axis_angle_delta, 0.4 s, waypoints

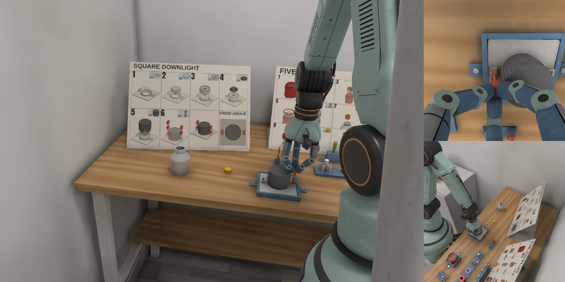R 180 -195 72, 0 0 -100, 100 -2 0, 3, tips 0 -8 146, 9 6 146, -8 5 146. Base. Camera -69 547 497, 53 -73 -43, -79 -61 5

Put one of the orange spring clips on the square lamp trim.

position: 0.0 0.0 0.0; gripper: 0.8; thumb: 0.0 -0.4 0.0; index: 0.3 0.2 0.0; middle: -0.3 0.2 0.0
